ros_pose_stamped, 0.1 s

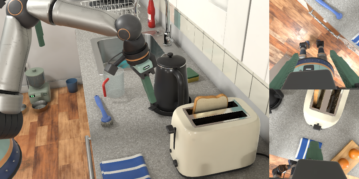R 348 -527 282, 20 -16 -97, -55 -83 2, 0. L 344 -55 378, 0 0 -100, 0 -100 0, 80. Camera -283 -902 762, 70 48 -52, 54 -84 -5
right_pose: {position: {x: 0.3477, y: -0.5268, z: 0.2824}, orientation: {x: 0.950, y: -0.285, z: 0.118, w: 0.048}}
right_gripper: {position: 0.0000}
left_pose: {position: {x: 0.3437, y: -0.0550, z: 0.3777}, orientation: {x: 1.000, y: 0.001, z: 0.000, w: 0.001}}
left_gripper: {position: 0.0800}

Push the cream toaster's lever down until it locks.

right_pose: {position: {x: 0.3579, y: -0.5408, z: 0.2512}, orientation: {x: 0.925, y: -0.347, z: 0.146, w: 0.057}}
right_gripper: {position: 0.0001}
left_pose: {position: {x: 0.3436, y: -0.0550, z: 0.3778}, orientation: {x: 1.000, y: 0.001, z: 0.000, w: 0.001}}
